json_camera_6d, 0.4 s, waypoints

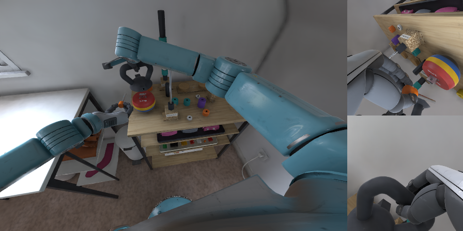R -172 -216 532, -4 34 94, -27 -91 31, 0, tips 14 41 123, 22 55 125, 5 50 122. L -218 -39 481, -18 -59 79, -95 -9 -29, 14, tips 15 -31 124, 20 -60 125, 4 -60 125. Base. Camera 533, 0 -63 -78
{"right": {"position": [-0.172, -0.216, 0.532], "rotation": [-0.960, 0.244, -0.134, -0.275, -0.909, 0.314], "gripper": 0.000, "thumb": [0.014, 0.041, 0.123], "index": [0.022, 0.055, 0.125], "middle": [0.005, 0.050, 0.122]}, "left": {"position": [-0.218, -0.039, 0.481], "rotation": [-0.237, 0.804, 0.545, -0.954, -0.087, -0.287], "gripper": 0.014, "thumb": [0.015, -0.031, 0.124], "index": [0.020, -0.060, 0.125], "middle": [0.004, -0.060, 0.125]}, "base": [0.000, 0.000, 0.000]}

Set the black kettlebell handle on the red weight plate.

{"right": {"position": [-0.175, -0.199, 0.544], "rotation": [-0.978, 0.196, -0.077, -0.210, -0.920, 0.330], "gripper": 0.000, "thumb": [0.017, 0.061, 0.115], "index": [0.020, 0.041, 0.120], "middle": [0.005, 0.044, 0.119]}, "left": {"position": [-0.163, 0.019, 0.511], "rotation": [-0.437, 0.650, 0.621, -0.880, -0.166, -0.445], "gripper": 0.001, "thumb": [0.016, -0.046, 0.120], "index": [0.021, -0.050, 0.122], "middle": [0.005, -0.055, 0.123]}, "base": [0.000, 0.000, 0.000]}
